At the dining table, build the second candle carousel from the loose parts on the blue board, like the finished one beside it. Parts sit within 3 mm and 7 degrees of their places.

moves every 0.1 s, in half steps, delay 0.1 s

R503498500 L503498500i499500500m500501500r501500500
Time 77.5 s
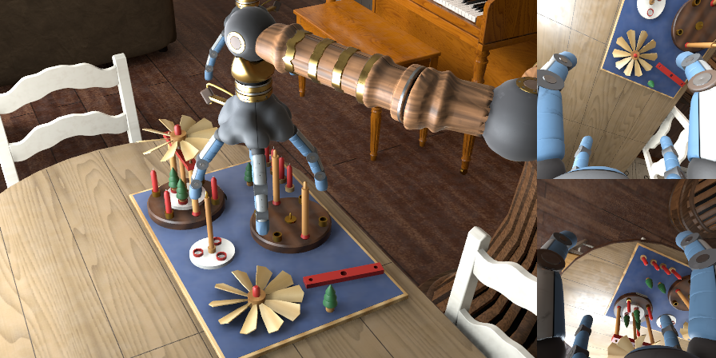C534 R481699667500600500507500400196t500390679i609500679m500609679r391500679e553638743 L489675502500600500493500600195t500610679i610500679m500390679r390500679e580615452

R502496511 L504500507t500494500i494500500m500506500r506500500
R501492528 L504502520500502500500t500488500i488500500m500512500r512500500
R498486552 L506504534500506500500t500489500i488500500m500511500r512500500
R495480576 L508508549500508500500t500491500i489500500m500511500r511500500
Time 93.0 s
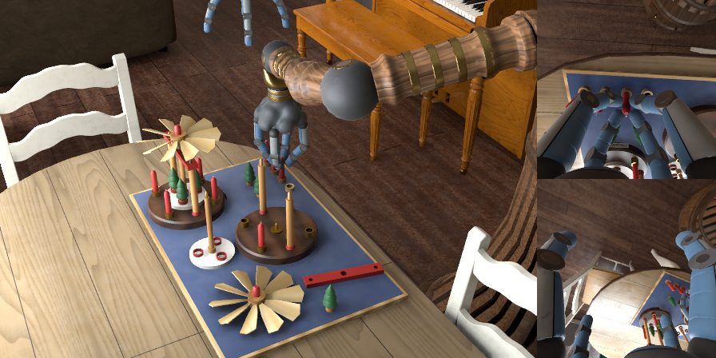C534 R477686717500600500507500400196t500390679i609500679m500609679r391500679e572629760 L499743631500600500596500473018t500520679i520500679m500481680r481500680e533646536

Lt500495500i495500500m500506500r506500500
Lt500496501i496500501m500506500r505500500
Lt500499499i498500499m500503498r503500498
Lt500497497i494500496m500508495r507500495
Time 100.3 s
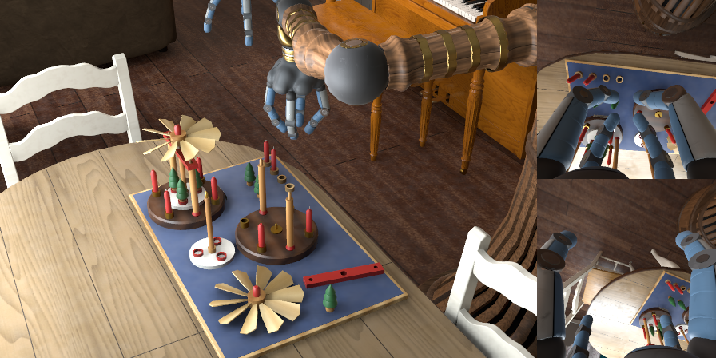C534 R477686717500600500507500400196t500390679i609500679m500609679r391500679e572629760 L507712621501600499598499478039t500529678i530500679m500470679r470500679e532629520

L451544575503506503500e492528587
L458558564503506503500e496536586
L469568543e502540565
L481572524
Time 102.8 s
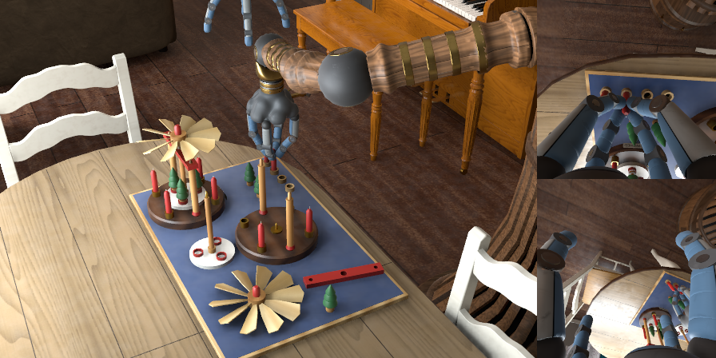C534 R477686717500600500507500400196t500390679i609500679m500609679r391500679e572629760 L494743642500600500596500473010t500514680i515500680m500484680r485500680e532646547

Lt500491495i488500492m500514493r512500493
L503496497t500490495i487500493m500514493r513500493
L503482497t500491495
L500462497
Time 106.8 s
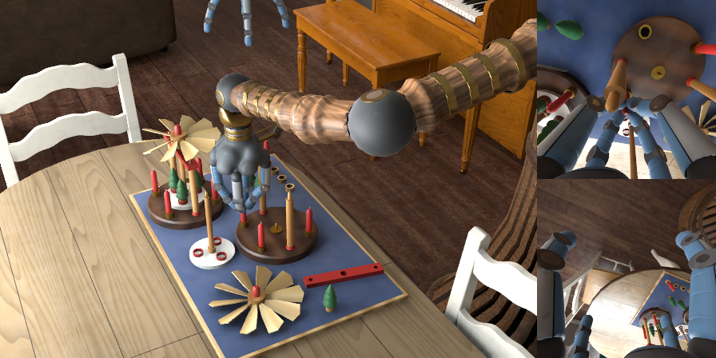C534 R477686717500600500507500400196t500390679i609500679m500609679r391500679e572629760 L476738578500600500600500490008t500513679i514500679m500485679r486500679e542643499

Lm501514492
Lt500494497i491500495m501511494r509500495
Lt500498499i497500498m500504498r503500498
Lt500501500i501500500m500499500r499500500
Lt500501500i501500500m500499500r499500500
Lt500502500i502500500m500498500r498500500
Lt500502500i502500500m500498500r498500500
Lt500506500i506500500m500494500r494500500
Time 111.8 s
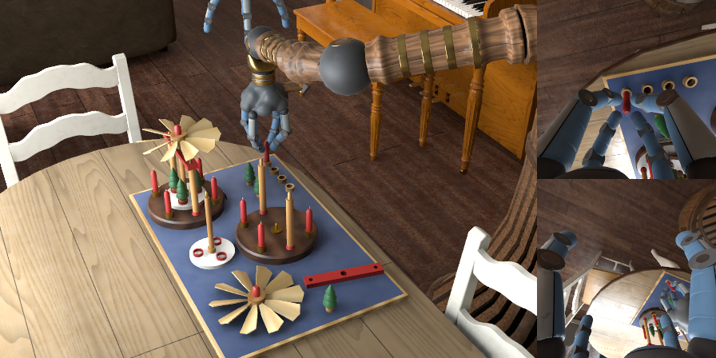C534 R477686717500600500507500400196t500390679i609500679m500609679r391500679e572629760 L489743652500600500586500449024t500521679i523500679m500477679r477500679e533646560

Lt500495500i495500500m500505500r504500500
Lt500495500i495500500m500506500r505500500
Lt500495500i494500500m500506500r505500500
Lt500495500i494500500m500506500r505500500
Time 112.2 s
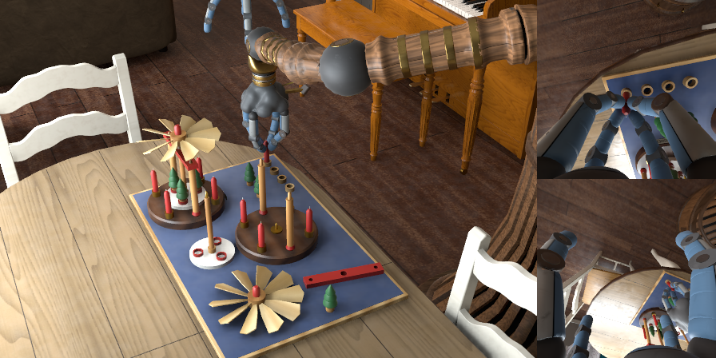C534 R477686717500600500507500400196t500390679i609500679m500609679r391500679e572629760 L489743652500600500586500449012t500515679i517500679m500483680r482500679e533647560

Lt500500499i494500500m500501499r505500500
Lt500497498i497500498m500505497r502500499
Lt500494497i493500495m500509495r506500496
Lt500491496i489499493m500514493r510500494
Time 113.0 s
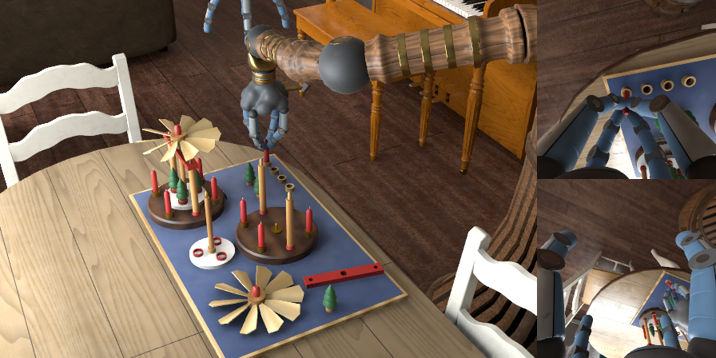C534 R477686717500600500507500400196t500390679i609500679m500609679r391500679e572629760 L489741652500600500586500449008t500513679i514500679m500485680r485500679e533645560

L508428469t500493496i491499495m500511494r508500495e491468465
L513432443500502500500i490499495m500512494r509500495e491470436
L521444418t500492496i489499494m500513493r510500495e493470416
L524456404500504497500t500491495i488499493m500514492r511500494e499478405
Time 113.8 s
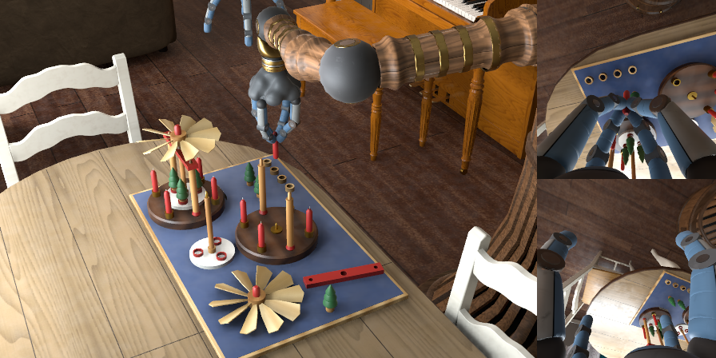C534 R477686717500600500507500400196t500390679i609500679m500609679r391500679e572629760 L497719621499600500584501446008t500513679i513500679m500485680r485500679e532632526

L526490394499504499500e527494407
L526506397499504499500e531502411
L524520404e530504425
L519542430499502499500t500492496i489499494m500513493r510501495
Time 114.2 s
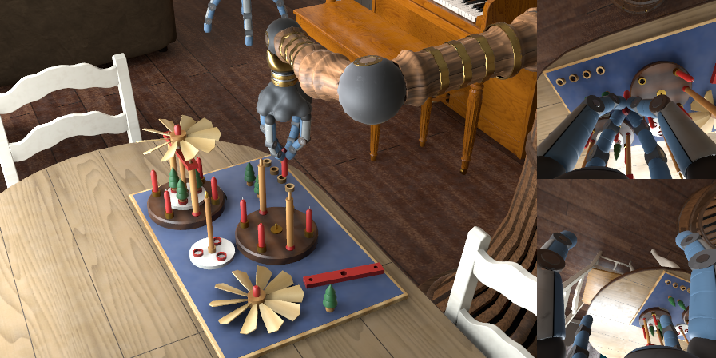C534 R477686717500600500507500400196t500390679i609500679m500609679r391500679e572629760 L502719598499600500582501443008t500513679i514500679m500485680r485500679e538630504

L513556457t500493497i490499495m500512494r509501496
L507554481
L502538493i491499495m500511494r508501495
L503518500
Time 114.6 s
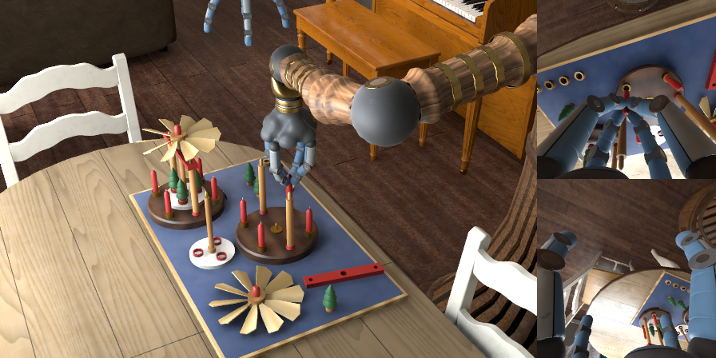C534 R477686717500600500507500400196t500390679i609500679m500609679r391500679e572629760 L504730590499600500582500442008t500513680i514500680m500485680r485500679e542636496

hold
L503498497
hold
hold
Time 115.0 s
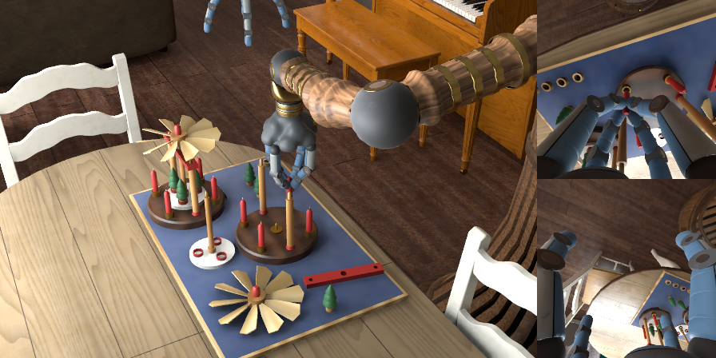C534 R477686717500600500507500400196t500390679i609500679m500609679r391500679e572629760 L504731590499600500582500442008t500513680i514500679m500485680r485500679e542637496

L501504499
L504510499
L504512499
L503512497e497504508
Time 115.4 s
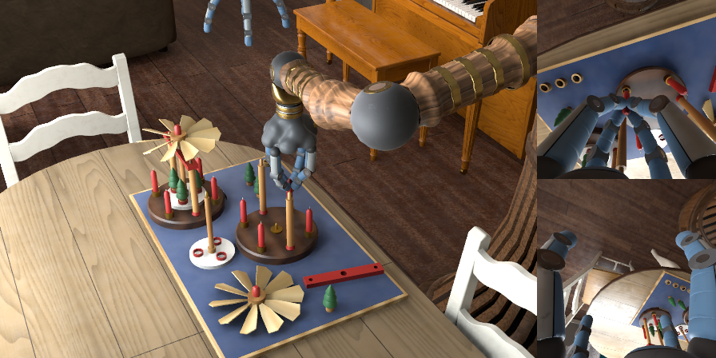C534 R477686717500600500507500400196t500390679i609500679m500609679r391500679e572629760 L504733590499600500582500442008t500513680i514500679m500485680r485500679e542638496

L501512499
L503514500
L503516500
L501514499
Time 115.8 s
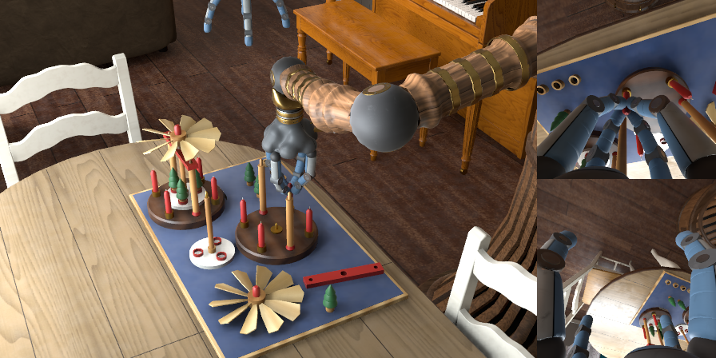C534 R477686717500600500507500400196t500390679i609500679m500609679r391500679e572629760 L504736591499600500582500442008t500513680i514500679m500485680r485500679e542639497

L503508497
L503502497
hold
Lt500492495i489499494m500513493r510500495
Lt500493496i491500495m500510495r508500496
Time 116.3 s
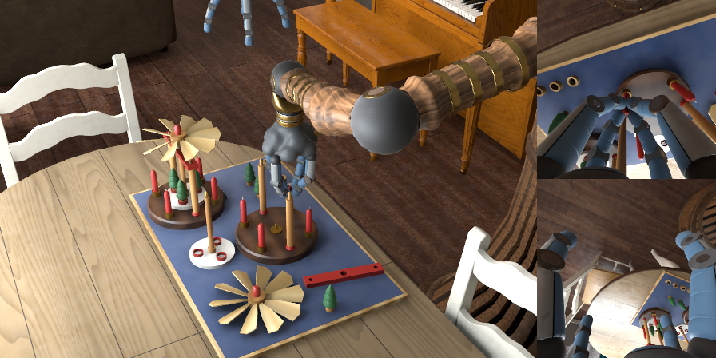C534 R477686717500600500507500400196t500390679i609500679m500609679r391500679e572629760 L504738590499600500582500442008t500513680i514500679m500485680r485500679e542640497

Lt500498499i497500499m500504499r503500499
Lt500501500i501500500m500499500r499500500
Lt500502500i502500500m500499500r499500500
Lt500502500m500498499r498500499
Lt500502500i503500500m500498500r497500500
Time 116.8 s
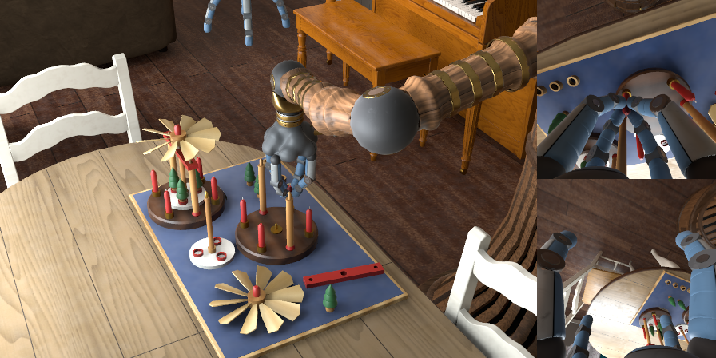C534 R477686717500600500507500400196t500390679i609500679m500609679r391500679e572629760 L504738590499600500582500442011t500515680i515500680m500484681r483500679e542640497

Lt500506500i506500500m500494499r494500500
Lt500510499i510500499m500490499r489500500
Lt500514499i514500499m500487499r485500500
Lt500511500i512500500m500489500r489500501
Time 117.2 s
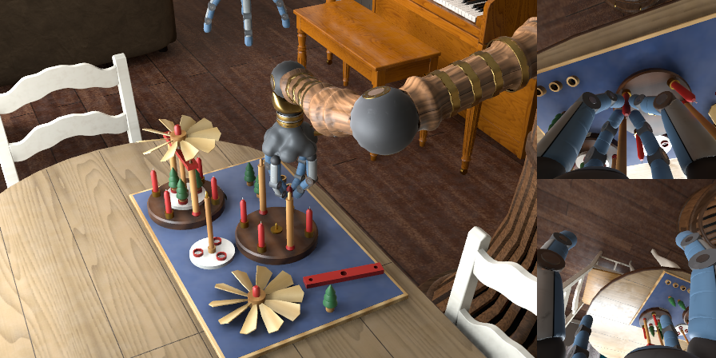C534 R477686717500600500507500400196t500390679i609500679m500609679r391500679e572629760 L504738590499600500582500442022t500521679i520500679m500479679r478500678e542641497

Lr495500500
Lr499500500
L501496499m500499500
L501480499
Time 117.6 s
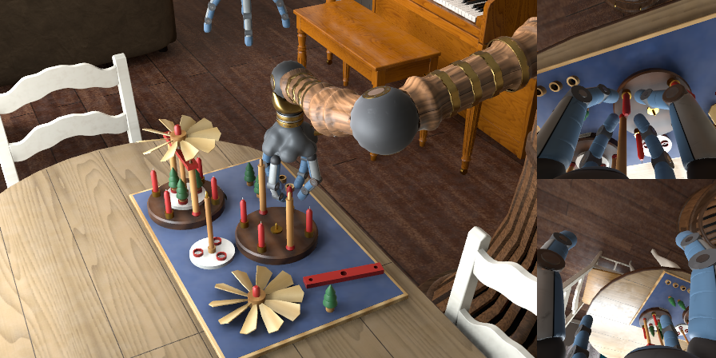C534 R477686717500600500507500400196t500390679i609500679m500609679r391500679e572629760 L504738590499600500582500442043t500532679i531500679m500468679r468500679e542641497

L501458499
L501432501e493462501
L497410505e490446504
L489400515500496500500e486448515
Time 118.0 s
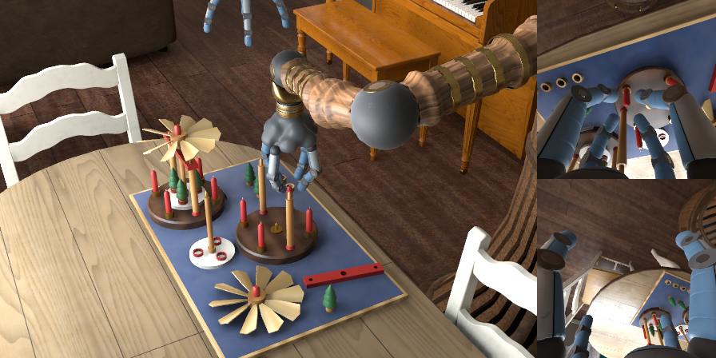C534 R477686717500600500507500400196t500390679i609500679m500609679r391500679e572629760 L504730591499600500582501442044t500532679i532500679m500468679r468500679e542636496

L478402527500494500500e484458525
L465426545501490499500e476470548
L454458559500488497500e470486569
L446500569500486500500e466504589
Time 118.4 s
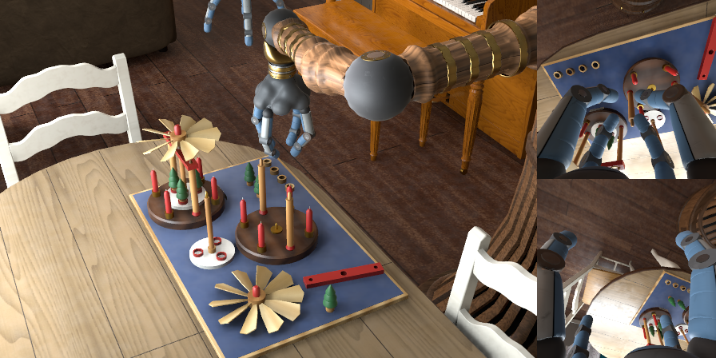C534 R477686717500600500507500400196t500390679i609500679m500609679r391500679e572629760 L499710597499600500584501446044t500532679i532500679m500468679r468500679e539625501

L446536569500484500500
L458568555501488501500
L471588536501492501500
L485598519e499558541
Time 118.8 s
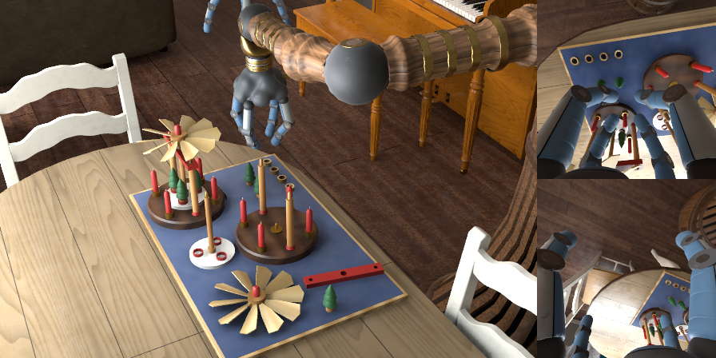C534 R477686718500600500507500400196t500390679i609500679m500609679r391500679e572629760 L488716612501600500589499455044t500532679i532500679m500468679r468500679e533630518

L494592508e503546527
L500568500501498504500
L503544497
L503522497
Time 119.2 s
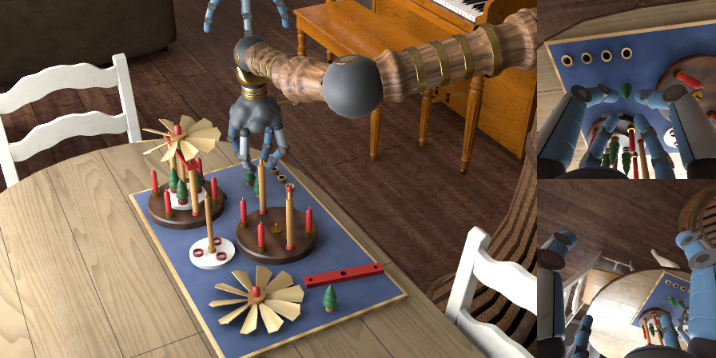C534 R477686717500600500507500400196t500390679i609500679m500609679r391500679e572629760 L485734615501600500590499457044t500532679i532500679m500468679r468500679e533640525

hold
hold
L501516499t500496500i497500500m500503500r502500501
L501534499t500494500i495500500m500505500r504500501
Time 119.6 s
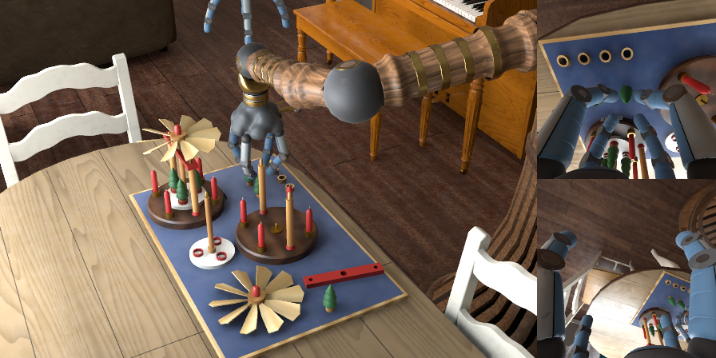C534 R477686717500600500507500400196t500390679i609500679m500609679r391500679e572629760 L485737615500600500591500458044t500532679i532500679m500468679r468500679e533642525

L503540497t500494500i495500500m500505500r505500500
L501532499t500494500i494500500m500506500r506500500
L501518499t500494500i494500500m500506500r506500500
Lt500494500i494500500m500506500r506500500
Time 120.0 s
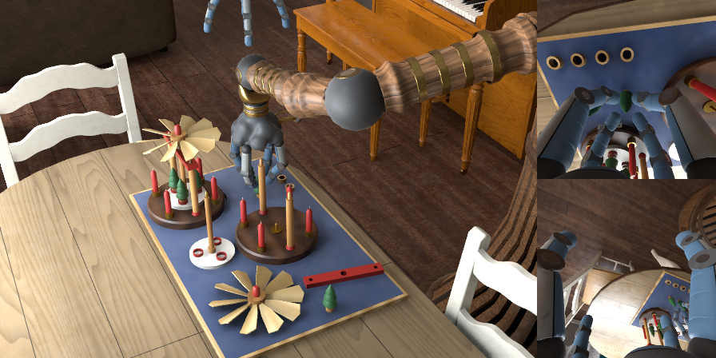C534 R477686717500600500507500400196t500390679i609500679m500609679r391500679e572629760 L485745615500600500591500458032t500525679i527500679m500473679r473500679e534646526

L503498497t500494499i494500499m500506499r507500499
Lt500494499i494500499m500506499r507500499
Lt500494500i494500500m500506500r506500500
Lt500499500m500501500r505500500
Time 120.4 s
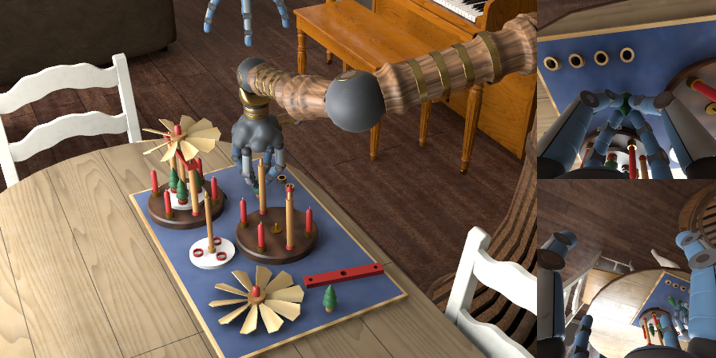C534 R477686717500600500507500400196t500390679i609500679m500609679r391500679e572629760 L485746615500600500591500458018t500518679i520500679m500480679r480500679e534647526

Lt500499499i499500499m500502499r501500499
Lt500496497i495500496m500507496r506500496
Lt500492496i490500494m500511494r510500494
Lt500491495i488500493m500513493r512500493
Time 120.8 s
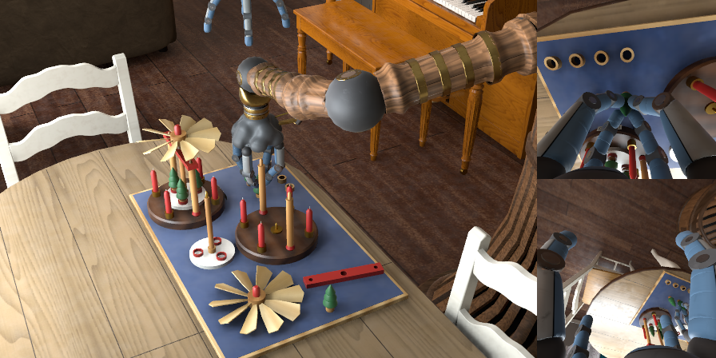C534 R477686717500600500507500400196t500390679i609500679m500609679r391500679e572629760 L485746615500600500591500458016t500517679i518500679m500481679r482500679e534647526

L501494499
L501480499e495486507
L503458497i489499494r511501494e493472501
L504432499
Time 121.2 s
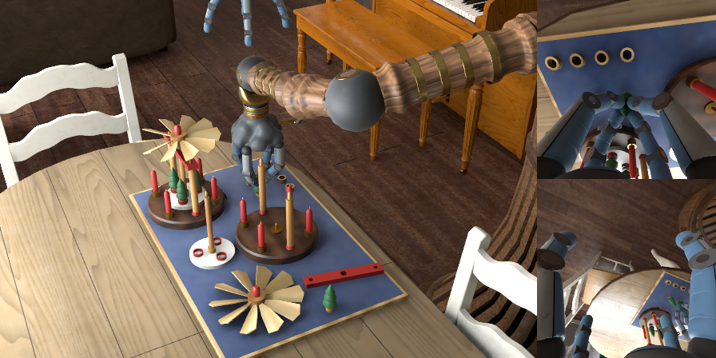C534 R477686717500600500507500400196t500390679i609500679m500609679r391500679e572629760 L485745615500600500591500458014t500516678i517500678m500481679r483500678e534645526

L503410497
L501396492e492448491
L497394484499498499500e494444490
L491398468499494499500e498448480
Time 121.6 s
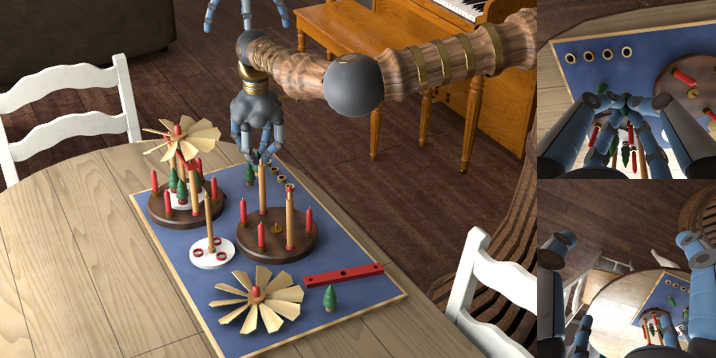C534 R477686717500600500507500400196t500390679i609500679m500609679r391500679e572629760 L485727614499600500591501458014t500516678i517500678m500481679r483500678e533635522

L485406449501490499500e505454463
L480418432501486499500e510458454
L477432419499484499500
L472442410499482499500
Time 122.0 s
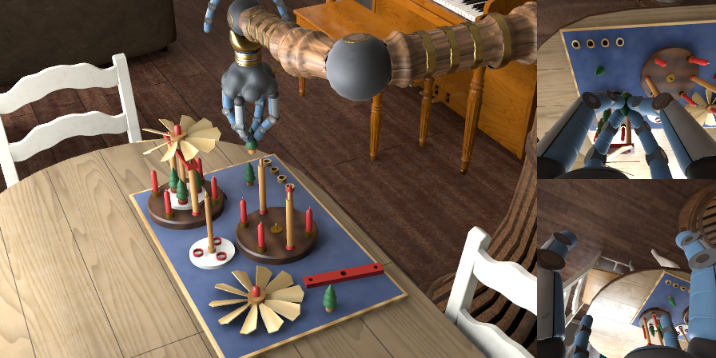C534 R477686717500600500507500400196t500390679i609500679m500609679r391500679e572629760 L481706604499600501593501464014t500515678i517500678m500481679r483500678e534624513

L472450408500480500500
Re493500495 L472456405500480500500e519478452
L472458405500482500500e520472456
L469458405500482500500
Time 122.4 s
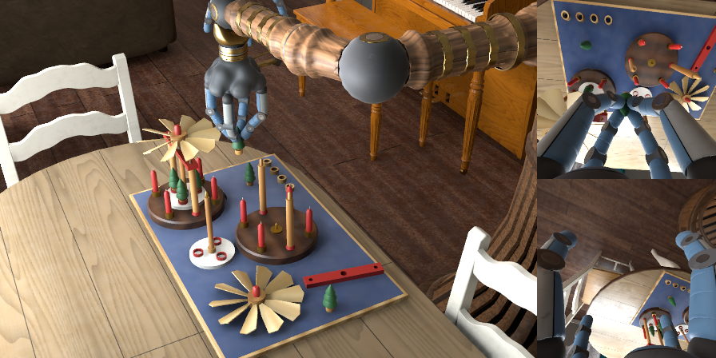C534 R477686717500600500507500400196t500390679i609500679m500609679r391500679e572629760 L475695584500600500598500478014t500515678i517500678m500481679r483500678e539619500

L469464405500480500500
L474490411500482500500
L477522419499484501500e513512475
Re493502495 L483558438499488501500e505526488
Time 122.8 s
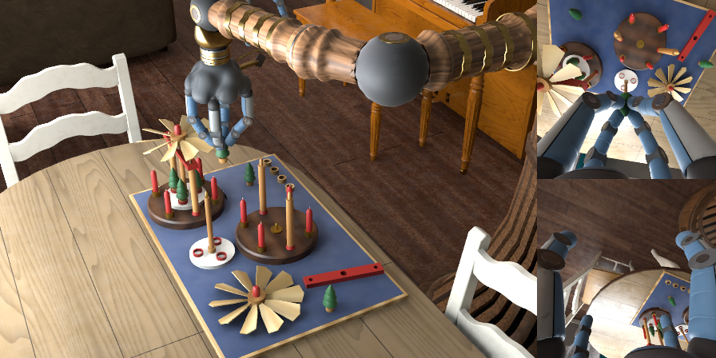C534 R477686717500600500507500400196t500390679i609500679m500609679r391500679e572629760 L468689564500600501600500492014t500515678i517500678m500481679r483500678e544616490

Re495506497 L487584458499492501500e501544499
L494602476500494500500e500558503
L498602486e496560511
L502606493e498560513
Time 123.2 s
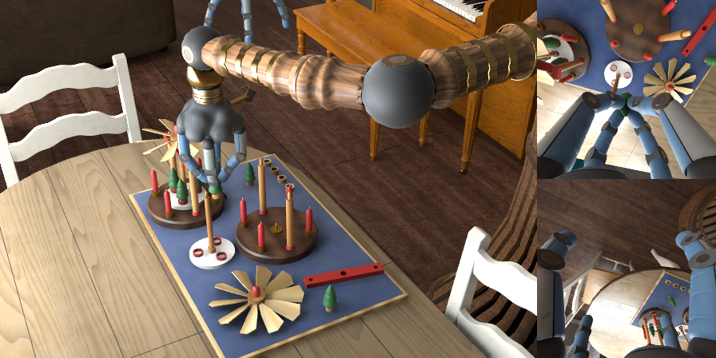C534 R477686717500600500507500400196t500390679i609500679m500609679r391500679e572629760 L464706554500600500600500499014t500515678i517500678m500481679r483500678e545624488

L504606499e495558518
L504600499
L501586499
L503566500
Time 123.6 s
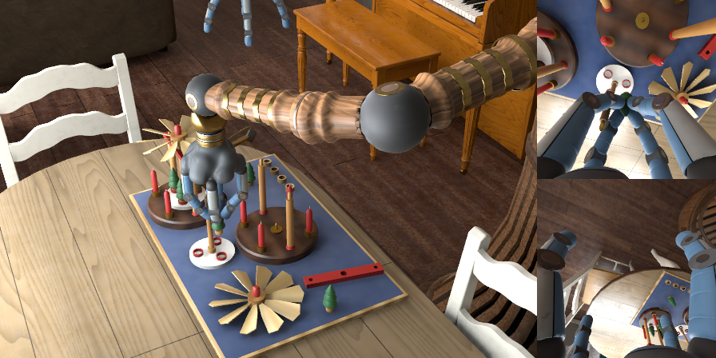C534 R477686717500600500507500400196t500390679i609500679m500609679r391500679e572629760 L464729553500600500600500500014t500515678i517500678m500481679r483500678e545636490

L503540500
L503516497
L503504497
hold
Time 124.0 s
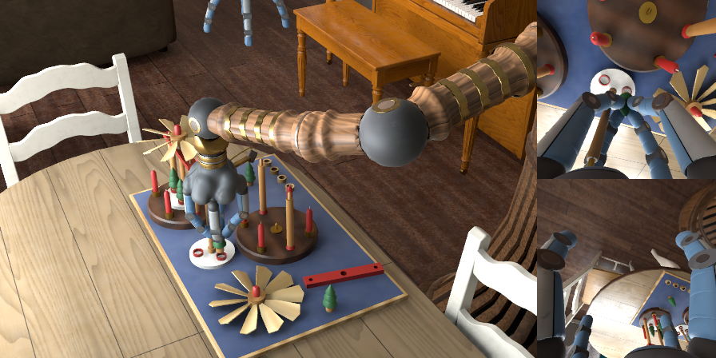C534 R477686717500600500507500400196t500390679i609500679m500609679r391500679e572629760 L464739553500600500600500500014t500515678i517500678m500481679r483500678e546643492

hold
L504504499
L504510499e495500510
L503512497e496506511
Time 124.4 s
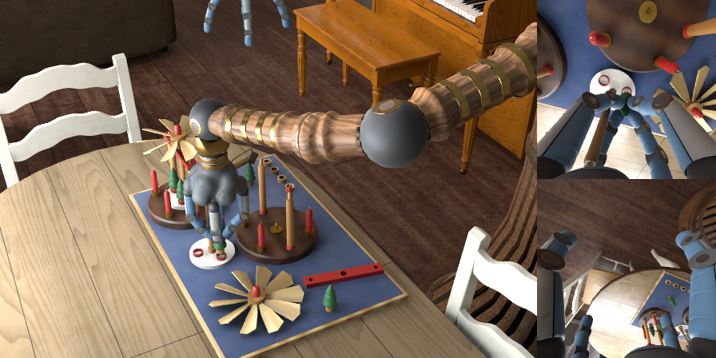C534 R477686717500600500507500400196t500390679i609500679m500609679r391500679e572629760 L464741553500600500600500500014t500515678i517500678m500481679r483500678e546643492

L501510499e496510511
L504514499m499513493r510501495
L503512497
L502506496
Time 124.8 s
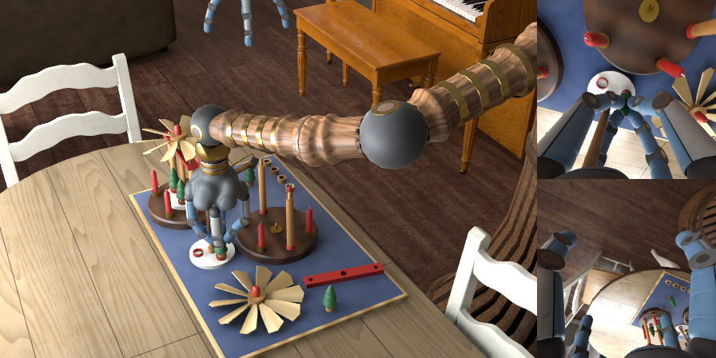C534 R477686717500600500507500400196t500390679i609500679m500609679r391500679e572629760 L464744553500600500600500500014t500516678i517500678m500482679r483500678e546644492

L501502499
hold
hold
Lt500494497i492500496m500510495r508500496
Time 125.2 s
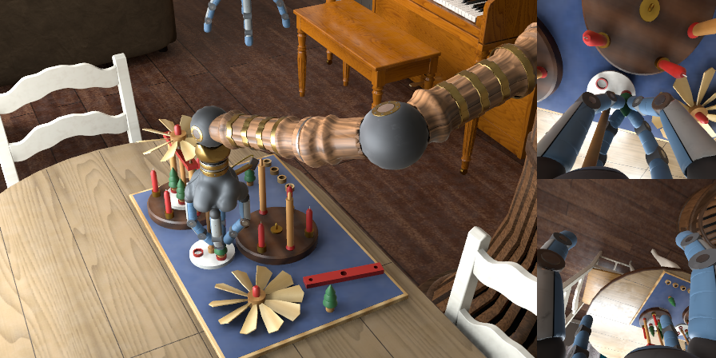C534 R477686717500600500507500400196t500390679i609500679m500609679r391500679e572629760 L464744553500600500600500500014t500516678i517500678m500482679r483500678e546645493

Lt500498499i497500499m500503499r503500499
Lt500501500i501500500m500499500r499500500
Lt500501500i501500500m500499500r499500500
L503502497t500502500i502500500m500498500r498500500
Lt500502500i502500500m500498500r498500500
Lt500507500i506500500m500494500r494500500
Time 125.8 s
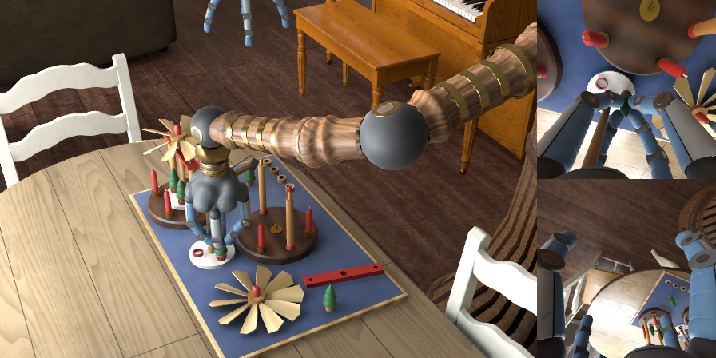C534 R477686717500600500507500400196t500390679i609500679m500609679r391500679e572629760 L464744553500600500600500500019t500518679i520500679m500479679r481500679e546645492

Lt500512500i512500500m500489500r489500500
Lt500512500r489500500
hold
Lt500503500
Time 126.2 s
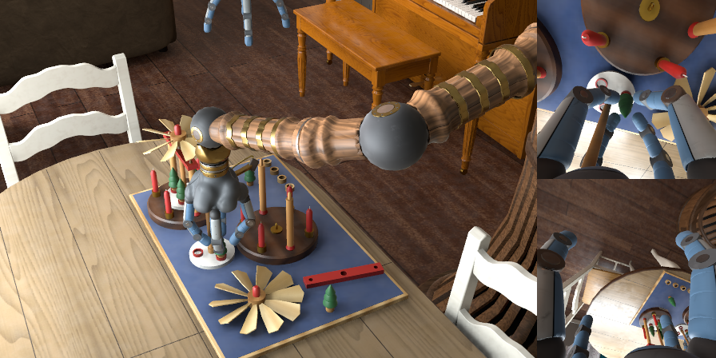C534 R477686717500600500507500400196t500390679i609500679m500609679r391500679e572629760 L464744553500600500600500500040t500530679i530500678m500470679r471500679e546645492

hold
L501496499
L501480499
L501458499
L503430497e495464494
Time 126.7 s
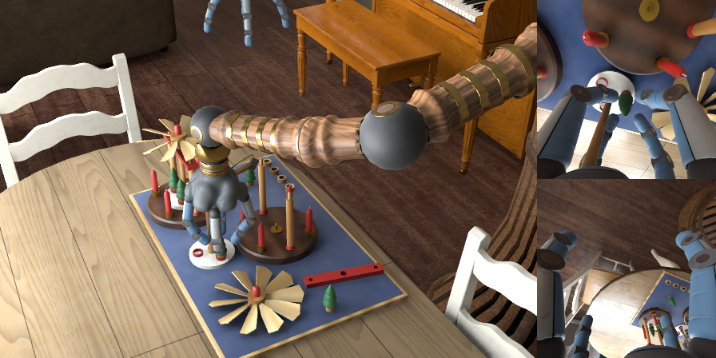C534 R477686717500600500507500400196t500390679i609500679m500609679r391500679e572629760 L464743553500600500600500500044t500532679i532500679m500468679r469500679e546644492

L503410500e493450493
L501398499e495448494
L503396500500502500500e493452498
L501404501501510499500e494454500
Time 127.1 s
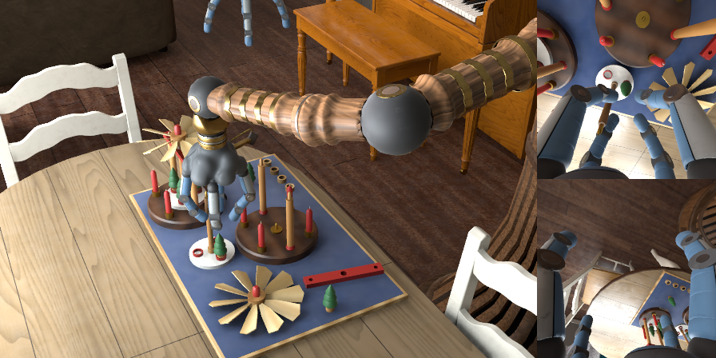C534 R477686717500600500507500400196t500390679i609500679m500609679r391500679e572629760 L464725553499600500600501500044t500532679i532500679m500468679r469500679e546634489

L501418504501518499500e491462508
Re492504494 L501426507499528499500e491464511
L501430513499534499500e489464515
Re493508495 L499436523500536500500e486472523
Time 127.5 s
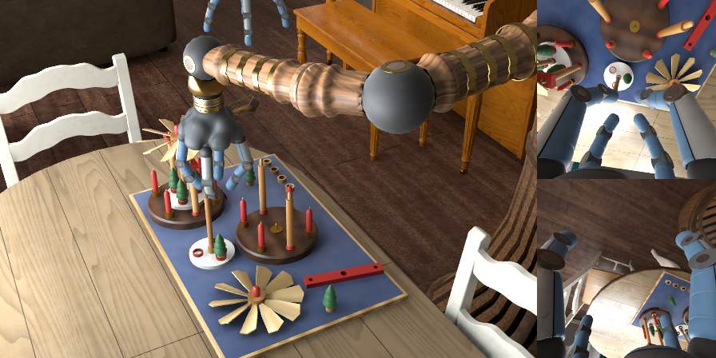C534 R477686717500600500507500400196t500390679i609500679m500609679r391500679e572629760 L464706555499600500599501486044t500532679i532500679m500468679r469500679e545624488

L495438534500538500500e481476530
L496458546500538500500e476484542
Re493502495 L496482559500536500500e473496554
L493494568500536500500e469504559
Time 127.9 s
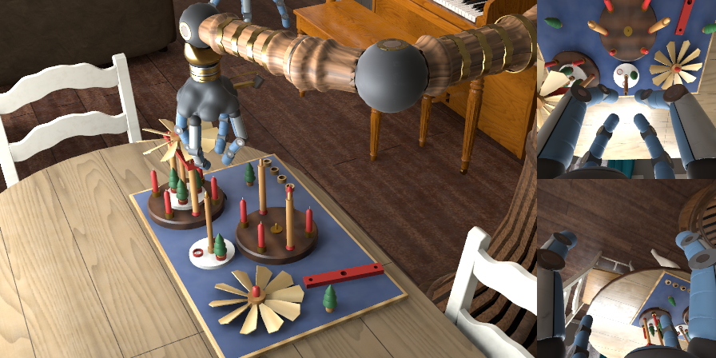C534 R477686717500600500507500400196t500390679i609500679m500609679r391500679e572629760 L463694562500600500591501459044t500532679i532500679m500468679r469500679e542618493

Re495498497 L491502569500538500500e471506563
L493506568500538500500e473504564
L494506566500536500500
L499502568501536501500
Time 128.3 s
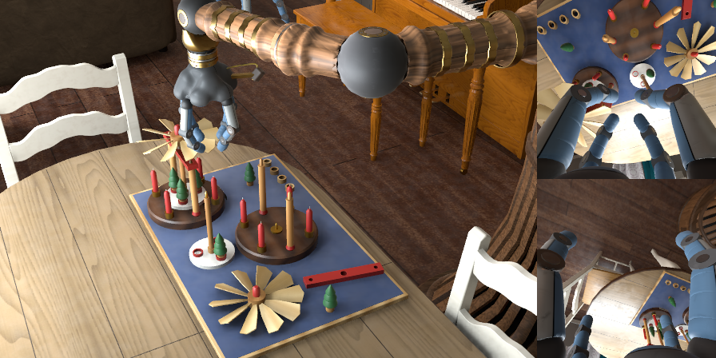C534 R477687717500600500507500400196t500390679i609500679m500609679r391500679e572629760 L461694578500600500576500434044t500532679i532500679m500468679r469500679e537618505

L504506568501536501500
L509506567500536503500
L516506566499536501500e485502553
L524506564500538500500
